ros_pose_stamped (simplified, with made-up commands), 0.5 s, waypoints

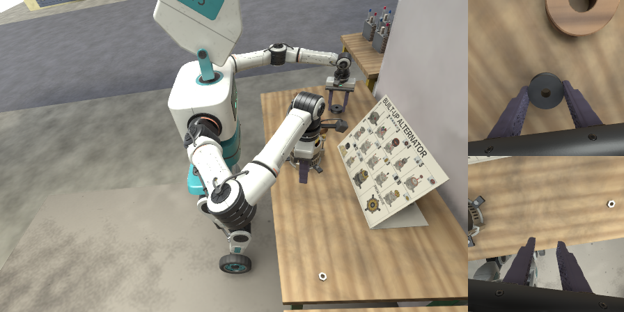R 360 -300 249, 0 0 -100, -29 -96 0, 37. L 623 288 41, 0 0 -100, -93 36 0, 57. Base. Camera 257 -817 887, -14 69 -71, 99 3 -16
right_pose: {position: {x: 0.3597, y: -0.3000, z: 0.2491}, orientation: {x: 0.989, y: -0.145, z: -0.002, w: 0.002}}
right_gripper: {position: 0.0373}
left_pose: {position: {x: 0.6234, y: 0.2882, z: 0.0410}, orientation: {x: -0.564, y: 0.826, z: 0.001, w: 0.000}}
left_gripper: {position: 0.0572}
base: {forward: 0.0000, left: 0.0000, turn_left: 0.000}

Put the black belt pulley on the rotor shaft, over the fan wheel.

right_pose: {position: {x: 0.3594, y: -0.3000, z: 0.2491}, orientation: {x: 0.989, y: -0.145, z: -0.001, w: 0.001}}
left_pose: {position: {x: 0.5918, y: 0.2080, z: 0.1158}, orientation: {x: -0.564, y: 0.826, z: 0.000, w: -0.001}}
left_gripper: {position: 0.0472}
base: {forward: -0.0001, left: 0.0000, turn_left: 0.000}
